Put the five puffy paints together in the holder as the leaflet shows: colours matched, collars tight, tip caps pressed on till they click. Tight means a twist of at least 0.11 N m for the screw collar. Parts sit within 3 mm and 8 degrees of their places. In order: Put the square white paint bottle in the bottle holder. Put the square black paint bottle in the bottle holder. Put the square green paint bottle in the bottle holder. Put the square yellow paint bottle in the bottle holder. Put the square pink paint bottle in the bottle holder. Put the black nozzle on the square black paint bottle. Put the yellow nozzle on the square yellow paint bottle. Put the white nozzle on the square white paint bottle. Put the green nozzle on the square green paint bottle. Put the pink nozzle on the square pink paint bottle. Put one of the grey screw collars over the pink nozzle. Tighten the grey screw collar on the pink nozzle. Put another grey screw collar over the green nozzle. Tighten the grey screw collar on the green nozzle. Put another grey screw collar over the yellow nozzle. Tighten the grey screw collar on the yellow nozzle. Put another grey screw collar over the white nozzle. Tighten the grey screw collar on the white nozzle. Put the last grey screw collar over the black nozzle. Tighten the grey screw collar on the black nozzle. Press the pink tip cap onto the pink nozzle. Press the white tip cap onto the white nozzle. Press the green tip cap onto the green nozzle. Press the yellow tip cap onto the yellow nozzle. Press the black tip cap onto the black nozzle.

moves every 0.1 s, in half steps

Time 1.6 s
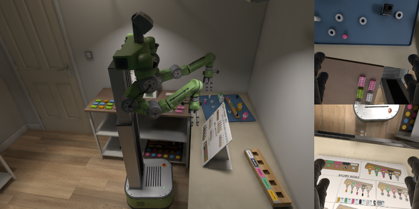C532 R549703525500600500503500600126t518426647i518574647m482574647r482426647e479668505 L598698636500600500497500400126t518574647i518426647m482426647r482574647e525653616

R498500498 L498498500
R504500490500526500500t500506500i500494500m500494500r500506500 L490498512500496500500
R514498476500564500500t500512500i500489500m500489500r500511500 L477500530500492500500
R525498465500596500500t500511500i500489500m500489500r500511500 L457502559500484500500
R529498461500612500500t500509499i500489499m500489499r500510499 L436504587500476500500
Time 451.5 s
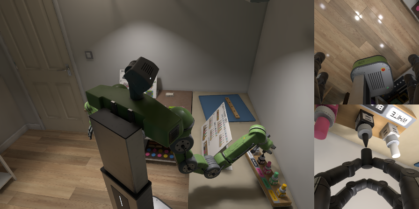C532 R652720464555576534451496587011t518488645i518515646m482505642r482495642e556716429 L370740538500600500584500554126t518574647i518426647m482426647r482574647e426703492

Ri504462477
Ri504462477
Ri504462477
R499504496i504462477
R499512496502500498500i504462477
R499522496i504462477
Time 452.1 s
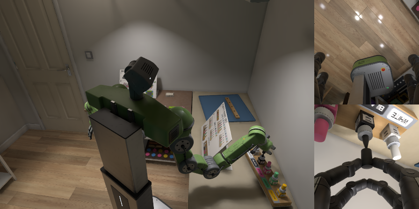C532 R652721464555576534451496587011t518488645i518515646m482505642r482495642e555717428 L370740538500600500584500554126t518574647i518426647m482426647r482574647e426704492

R499528496i504462477
R500526498i504462477
R498522498i504462477
R498516498i504462477
R498514498i504462477
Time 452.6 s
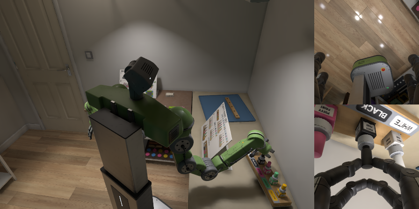C532 R652728463556575535451496587011t518488645i518515646m482505642r482495642e552720428 L370740538500600500584500554126t518574647i518426647m482426647r482574647e426704492

R498512498i504462477
R498514498i504462477
R498518498i504462477
R500522498i504462477
R500522498i504462478
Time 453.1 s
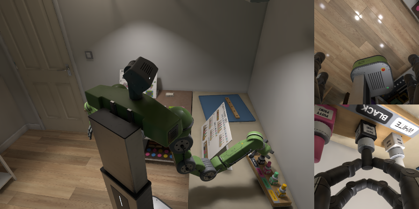C532 R652730463557575535451496587011t517488645i518515646m482505642r482495642e551721427 L370740538500600500584500554126t518574647i518426647m482426647r482574647e426704492

R500522498i504462478
R500516498t500514493i502479491m500486492r500515492
R500508498t501500500i500499500m500499500r500501500
R502500498t500499500i500501500m500501500r500499500
R502492498t500499500i500501500m500501500r500499500
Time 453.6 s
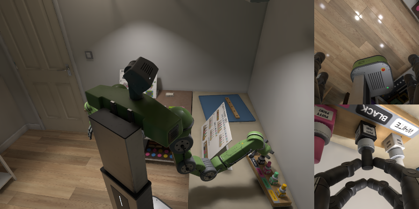C532 R652730463556575535451496587015t517486646i518517646m482507643r482493643e551721427 L370740538500600500584500554126t518574647i518426647m482426647r482574647e426704492

R500490498t500498500i500501500m500501500r500499500
Rt500498500i500501500m500502500r500498500
R498494498t501495500i500504500m500508502r500492502
Rm500510503r500490503
Rt501496501m500510503r500490503
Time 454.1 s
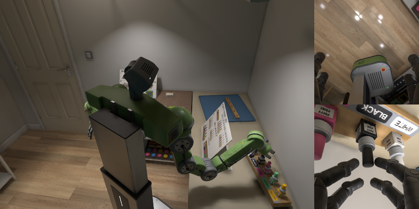C532 R652729463556575535451496587024t518481646i518521646m482515645r482485645e552720427 L370740538500600500584500554126t518574647i518426647m482426647r482574647e426703492

Ri500501500m500507502r500493502
R500490498r500495501
R498472498
R493446497
R483420495m500501500
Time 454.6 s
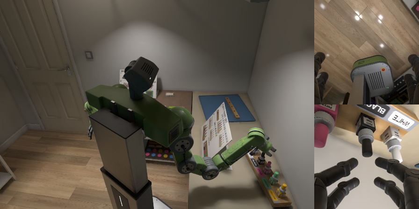C532 R651721463556575535451496587026t518479647i518521646m482520646r482480646e553719428 L370740538500600500584500554126t518574647i518426647m482426647r482574647e426703492

R466402490t500494500i500505500m500507500r500494500
R446400481t500489500i500511500m500512500r500489500
R435414479t500495500i500504500m500505500r500495500
R437434478t500494500i500507500m500507500r500493500
R453458484i500503500m500503500
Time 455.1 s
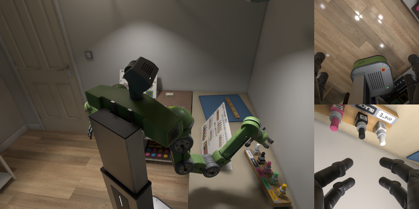C532 R638700459557575535451496587043t518470647i518529647m482529646r482471646e554713427 L370740538500600500584500554126t518574647i518426647m482426647r482574647e426704492

R470478491t500491500i500509500m500509500r500491500
R485490494t500488500i500512500m500513500r500487500
Ri500511500
hold
hold
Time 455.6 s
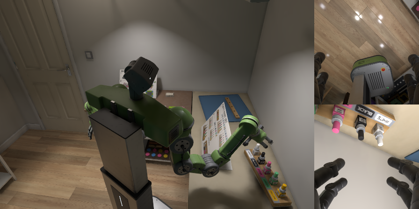C532 R635699458556575535451496587068t518458647i518542647m482542646r482458646e553712427 L370740538500600500584500554126t518574647i518426647m482426647r482574647e426704492

Rt500499500
hold
hold
hold
hold
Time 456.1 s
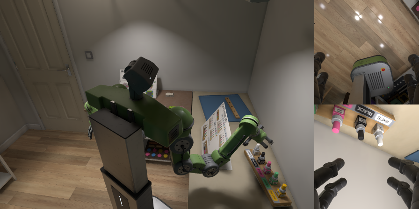C532 R635699458556575535451496587069t518457647i518542647m482543646r482457646e553712427 L370740538500600500584500554126t518574647i518426647m482426647r482574647e426703492

hold
hold
hold
hold
hold
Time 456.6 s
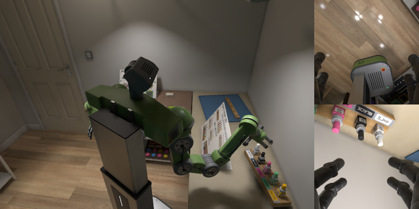C532 R635699458556575535451496587069t518457647i518542647m482543646r482457646e553712427 L370740538500600500584500554126t518574647i518426647m482426647r482574647e426703492

done
